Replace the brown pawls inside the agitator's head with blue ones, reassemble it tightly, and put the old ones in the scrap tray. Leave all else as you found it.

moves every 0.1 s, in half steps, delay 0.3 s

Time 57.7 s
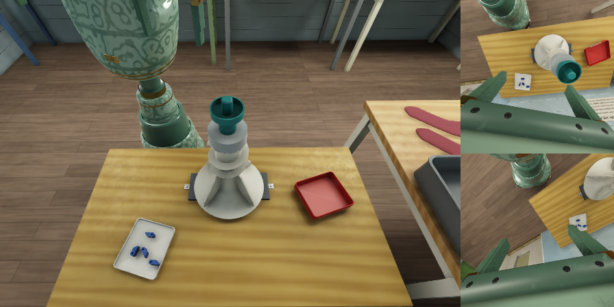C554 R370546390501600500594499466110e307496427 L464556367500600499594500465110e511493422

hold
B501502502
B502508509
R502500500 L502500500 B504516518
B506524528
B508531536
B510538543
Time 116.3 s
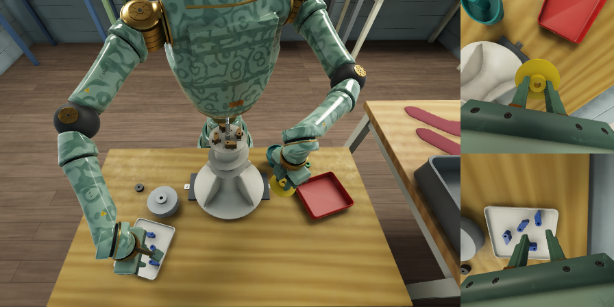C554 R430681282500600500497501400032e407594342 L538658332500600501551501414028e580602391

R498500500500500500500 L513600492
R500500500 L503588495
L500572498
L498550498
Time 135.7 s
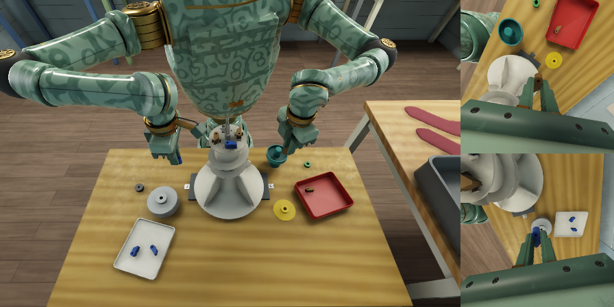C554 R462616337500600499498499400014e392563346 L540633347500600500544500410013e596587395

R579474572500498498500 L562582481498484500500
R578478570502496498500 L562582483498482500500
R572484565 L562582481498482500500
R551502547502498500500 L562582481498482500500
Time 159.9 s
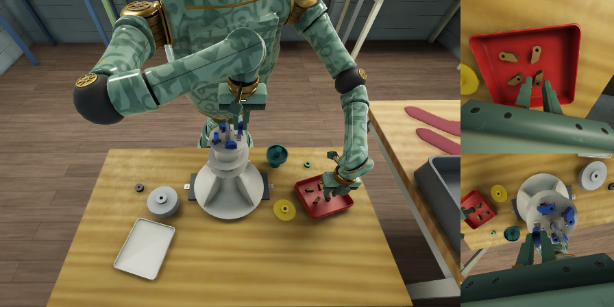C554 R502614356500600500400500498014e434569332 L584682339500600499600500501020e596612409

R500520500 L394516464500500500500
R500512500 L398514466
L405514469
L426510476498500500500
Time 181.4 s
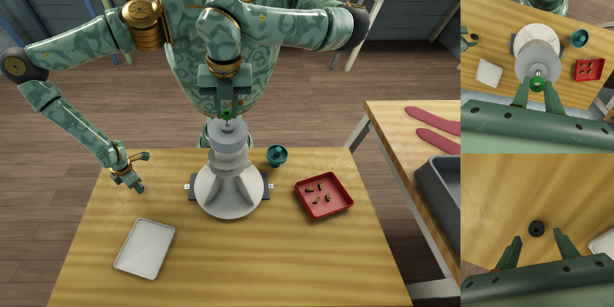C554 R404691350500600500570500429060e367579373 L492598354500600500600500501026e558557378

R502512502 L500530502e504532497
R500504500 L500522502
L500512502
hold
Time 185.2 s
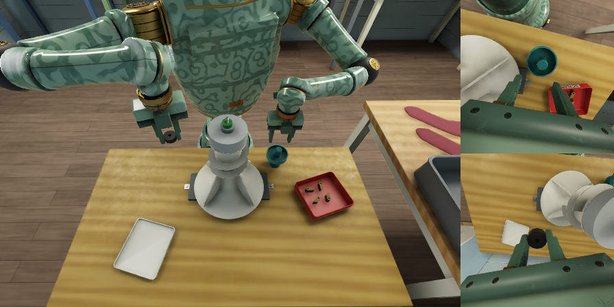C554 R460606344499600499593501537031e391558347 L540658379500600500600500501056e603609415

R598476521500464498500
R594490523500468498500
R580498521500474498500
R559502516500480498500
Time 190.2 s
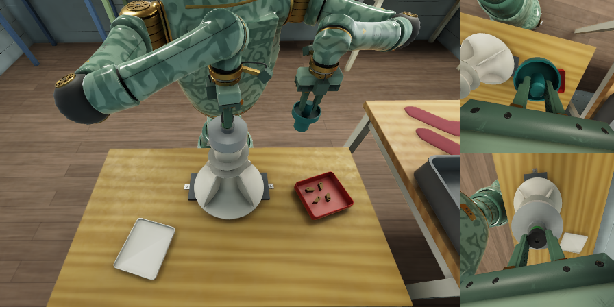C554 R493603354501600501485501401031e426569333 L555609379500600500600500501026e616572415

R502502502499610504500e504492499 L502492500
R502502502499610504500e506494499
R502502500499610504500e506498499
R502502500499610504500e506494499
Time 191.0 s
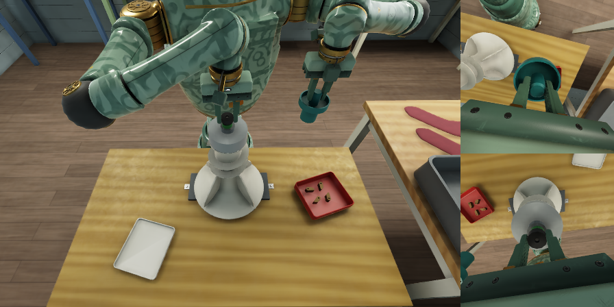C554 R493603354502600500401502510031e427572333 L556605379500600500600500501026e616567416

R500502500501610504500
R500502500501610504500e506498499
R500502502501606504500
R498500502501592504500
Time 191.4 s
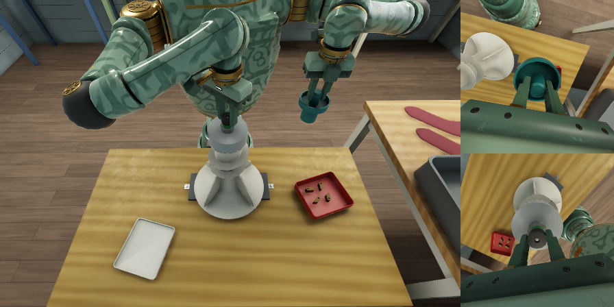C554 R493603354502600499439502579031e428572333 L556605379500600500600500501026e616567416

R498500502503572504500
R498500502503542504500
hold
hold
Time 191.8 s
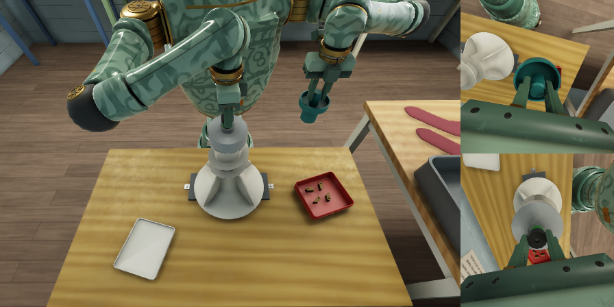C554 R493603354501600499502501600031e429574333 L557605378500600500600500501026e616567416

hold
hold
R498500502503500504521
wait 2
R500500502
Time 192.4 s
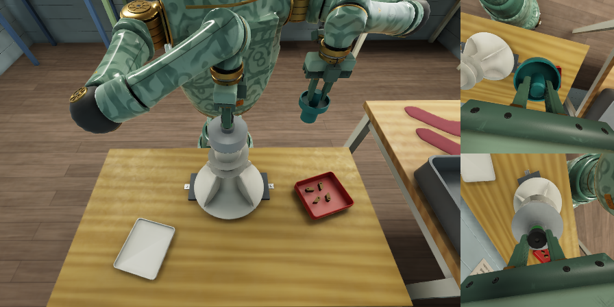C554 R493603354501600499508501600031e429574333 L556605378500600500600500501026e616567416

R500500502500486500500
R500500502500460500500
R498498500500430500500
R498498500502408500500
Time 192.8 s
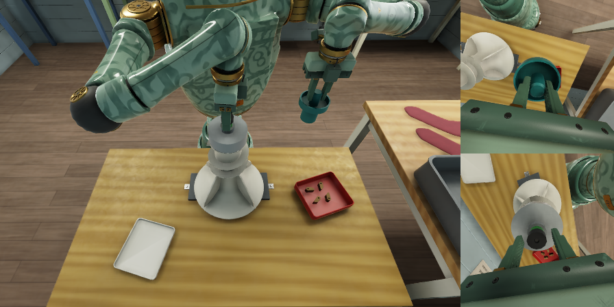C554 R493603354500600500507500600052e429574332 L556605378500600500600500501026e616567416

R500498500502398500500
R500500500502394500500
R500500500502392500500
R500498500502392498500
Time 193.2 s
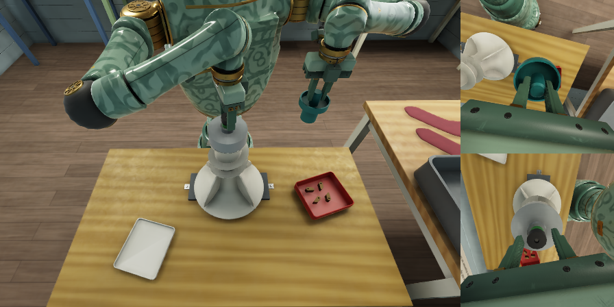C554 R493603354500600500453500588052e427569333 L556605378500600500600500501026e616567416

R498498500500392498500
R498498500500392500500e496480503
R500498502502392500500
R500500502502392500500
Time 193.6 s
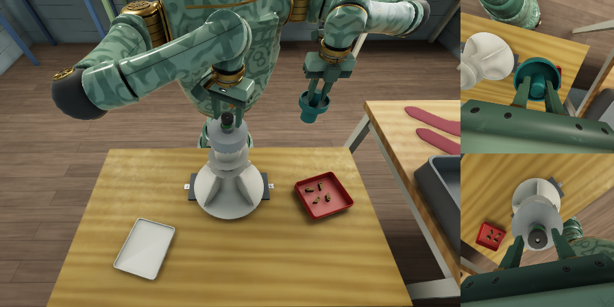C554 R493603354500600500404500526052e425563333 L556605378500600500600500501026e616567416

R498500500500392500500
R498498500500392500500
R500498500502392500500
R500498500502394500500
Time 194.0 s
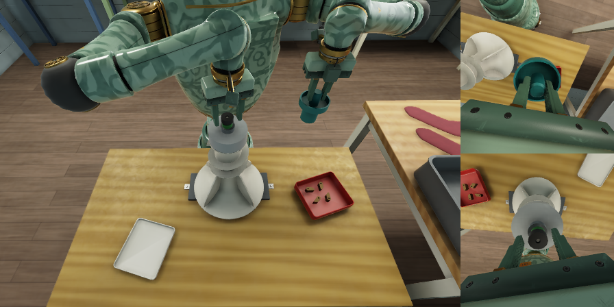C554 R493603354500600500415500448052e425558334 L556605378500600500600500501026e616567416

R500498500502394500500
R500500502502392500500
R500500502502392498500
R498498500502392500500
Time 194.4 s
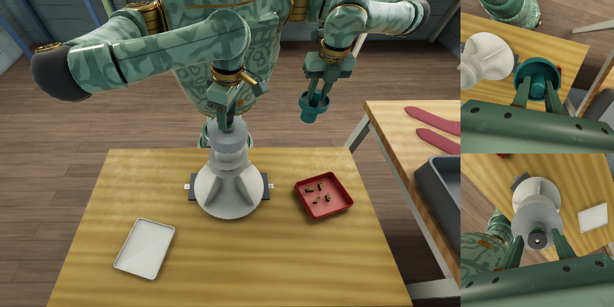C554 R493603354500600500478500402052e424553335 L556605378500600500600500501026e616567416

R498498500500392500500
R500498502502392500500
R500500502502392500500
R498500500502392500500
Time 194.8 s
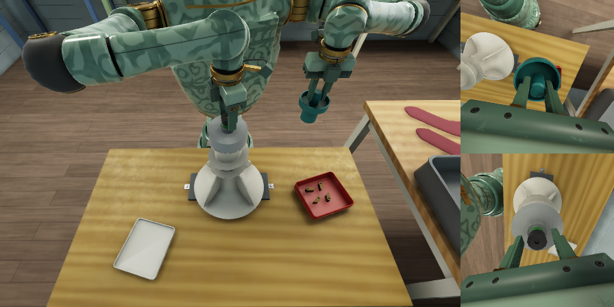C554 R493603354500600500556500417052e423549336 L556605378500600500600500501026e616567416

R498498500500392500500
R500498500500392500500
R500500500502392500500
R500500500502392500500
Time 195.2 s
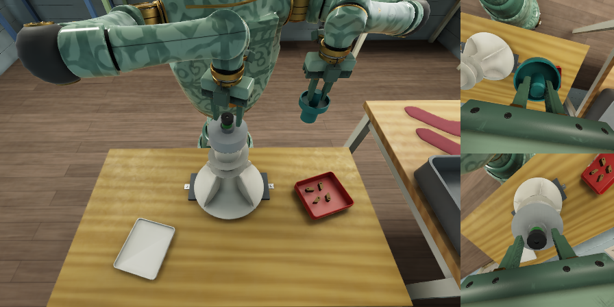C554 R493603354500600500599500484052e423546337 L556605378500600500600500501026e616567416

R500498502502402500500
R498498502500420500500
R500498500500446500500
R500500500500476500500
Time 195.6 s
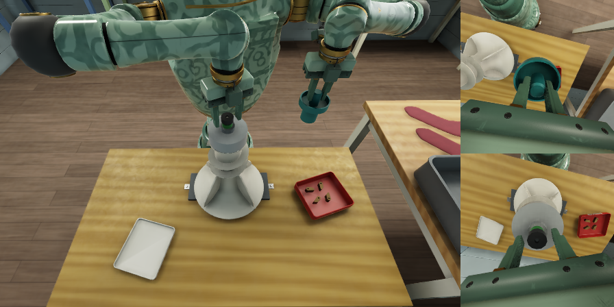C554 R493603354500600500580500560052e423544338 L556605378500600500600500501026e616567416

hold
hold
R498498502500500500460
R498498502500500500460
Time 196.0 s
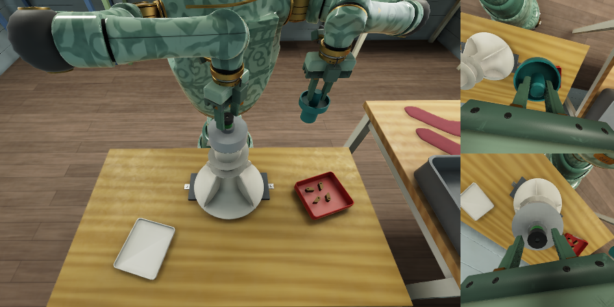C554 R493603354500600500556500583052e423543338 L556605378500600500600500501026e616567416

R500498500500500500460
R500500500500500500490
R500500500500514500490
R500500500500540500490
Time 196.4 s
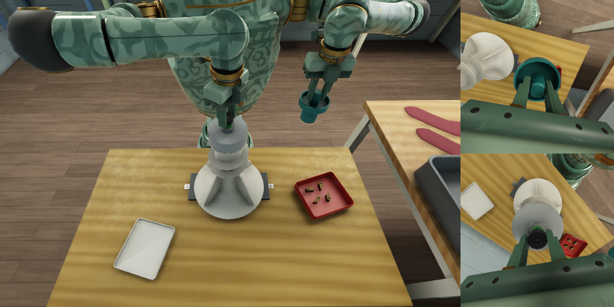C554 R493603354500600500556500583031e423543338 L556605378500600500600500501026e616567416

R500500500498568500500
R500500500498590500500
R500500500498602500500
R500500500498604500500
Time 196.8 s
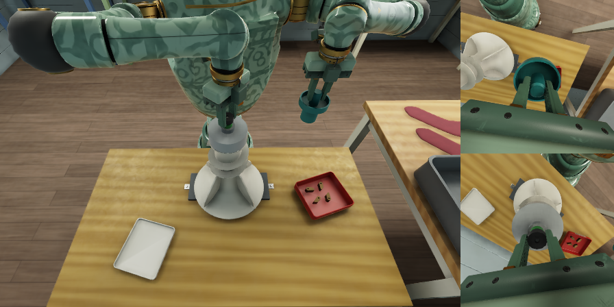C554 R493603354500600500572500570031e423544338 L556605378500600500600500501026e616567416

R500500500498604500500
R500500500498606502500
R500500500498606502500e505520493
R500500500498606502500
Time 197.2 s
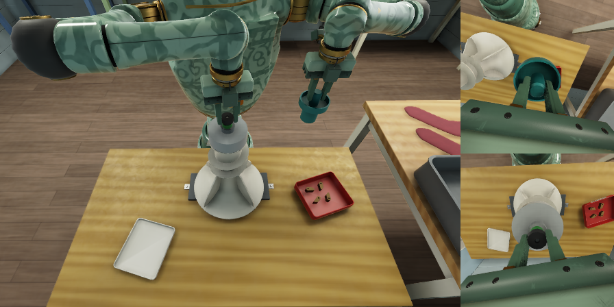C554 R493603354501600501600499502031e422546337 L556605378500600500600500501026e616567416

R500500500498606502500
R500500500499606504500
R500500500499604504500
R500500500499606504500
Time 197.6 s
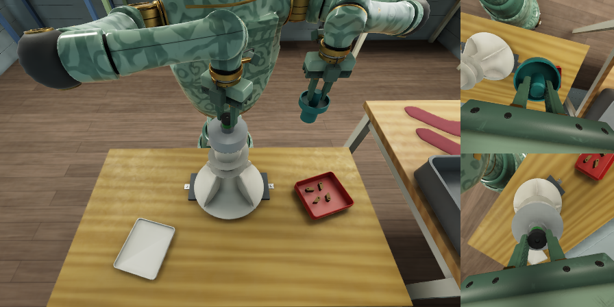C554 R493603354501600501571500430031e422551336 L556605378500600500600500501026e616567416

R500500500499606504500
R500500502499606504500
R500500502499606504500
R500500502501604504500
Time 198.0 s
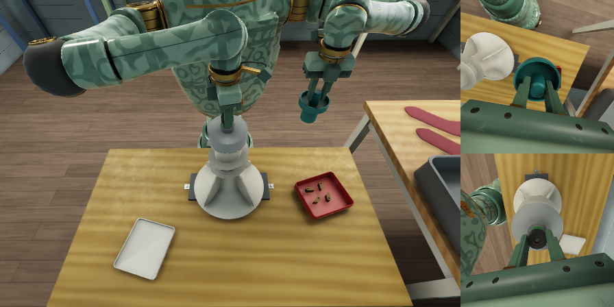C554 R493603354502600500500500400031e423554335 L556605379500600500600500501026e616567416

R500500500501604504500
R500500500501606504500
R500500502501606504500
R500500502501604504500
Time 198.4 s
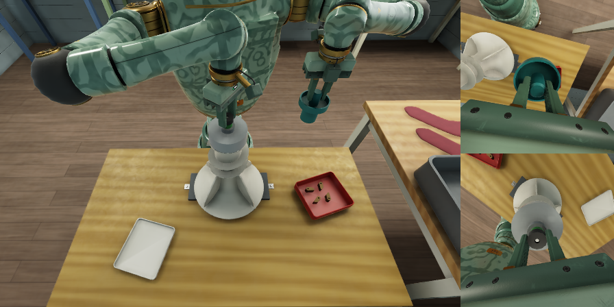C554 R493603354502600500429501430031e423558334 L556605378500600500600500501026e616567416

R500500502501604504500
R500500502501606504500
R500500502501606504500e516530496
R500500502500606502500
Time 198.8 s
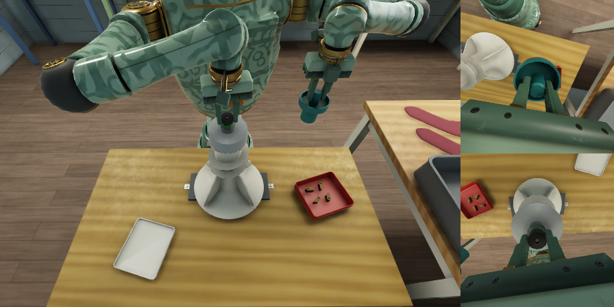C554 R493603354501600499400501501031e425563333 L556605378500600500600500501026e616567416

R500500502500606502500
R500500502500606502500
R500500502500606502500
R500500502500606502500
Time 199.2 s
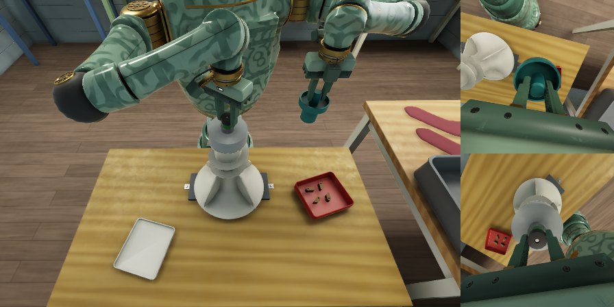C554 R493603354501600499431501573031e427569333 L556605378500600500600500501026e616567416

R500500502500594502500
R501500504500578502500
R501500504500554502500
hold
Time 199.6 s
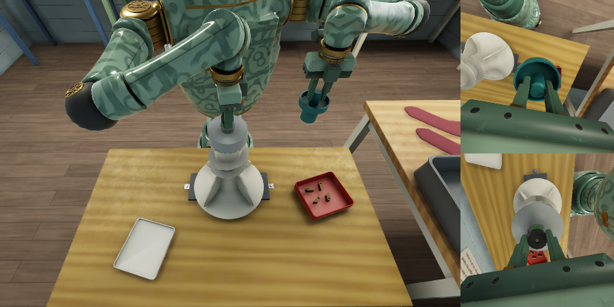C554 R493603354501600499503501600031e429574333 L556605378500600500600500501026e616567416

R501500504500504502500
hold
hold
R501500504500498502521
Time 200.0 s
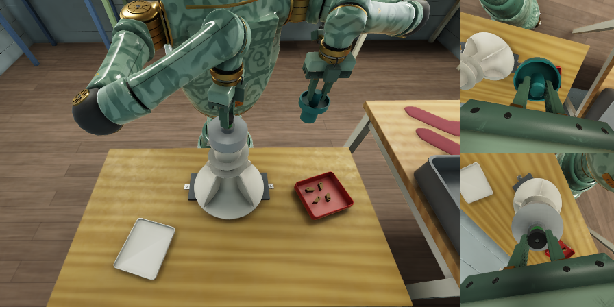C554 R493603354501600499535500594031e429576333 L556605378500600500600500501026e616567416

hold
hold
hold
R498500500502486500500
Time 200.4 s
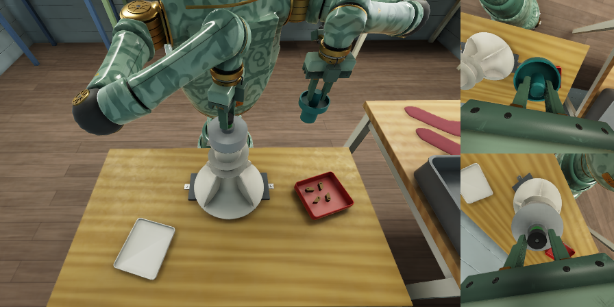C554 R493604354500600500534500594052e430576333 L556605378500600500600500501026e616567416

R500500500502460500500
R500498500500432500500
R500498500500408500500
R498498500502396500500
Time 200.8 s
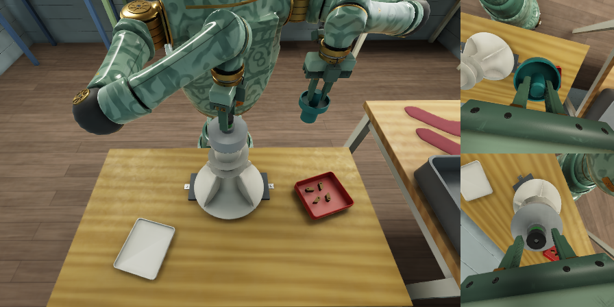C554 R493604354500600500521500598052e429575333 L556605378500600500600500501026e616567416

R498500500502394500500
R498500500502392500500
R500498502502392498500e492482501
R500498502500392498500
